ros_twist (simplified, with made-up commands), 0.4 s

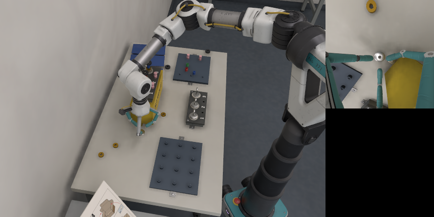R 529 -338 7, 0 0 -100, -41 -91 -1, 39, tips 0 -26 168, 22 13 168, -22 13 167. Base. Camera 743 461 1063, -25 -63 -74, -94 35 2

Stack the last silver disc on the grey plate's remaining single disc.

twist: {linear: {x: 0.007, y: -0.001, z: -0.053}, angular: {x: 0.00, y: 0.00, z: 0.00}}
gripper: {position: 0.039}
thumb: {thumb_x: 0.000, thumb_y: 0.000, thumb_z: 0.000}
index: {index_x: 0.000, index_y: 0.000, index_z: 0.000}
middle: {middle_x: 0.000, middle_y: 0.000, middle_z: 0.000}
cmd_vel: {linear: {x: 0.000, y: 0.000}, angular: {z: 0.000}}
